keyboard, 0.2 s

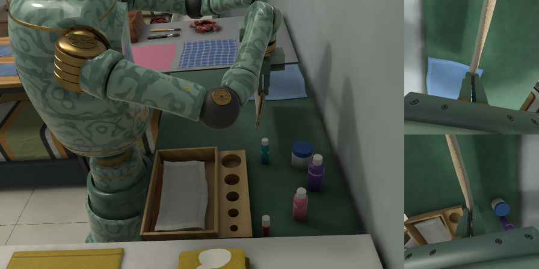R 115 571 882, 1 100 0, 100 -1 -5, 6. L 122 575 1081, 0 100 1, -100 0 5, 4. Base. Camera 1537, -7 63 78, 99 10 0

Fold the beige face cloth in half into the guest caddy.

R> a20 r2 w1 L> a21 r1 w1 x3
